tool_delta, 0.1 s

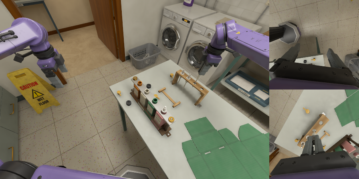R 361 431 468, 0 100 0, -13 0 -99, 11. L -342 394 389, 0 100 0, -18 0 98, 93. Base. Camera 650, 0 78 62, 100 0 0

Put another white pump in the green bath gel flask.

R494503417500500500489 L500500500 B500500500
